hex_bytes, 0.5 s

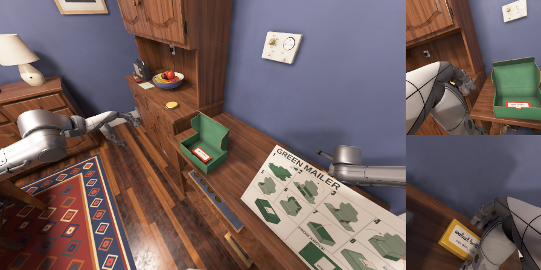R 630 625 395, 4 100 -9, 88 0 47, 75, tips 11 5 134, 25 97 136, 7 96 136, -12 97 131. L -290 363 427, 47 86 19, -27 34 -90, 75, tips 11 -5 134, 25 -97 135, 6 -96 136, -11 -97 131. Base. Camera 1466, -1 66 75, 100 1 0

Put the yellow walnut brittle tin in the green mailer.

80D7F78EC8008008004747FE8158008007F28008007EC8008007E68008038047FD800800800468800800800800800800800800800800800800800800800
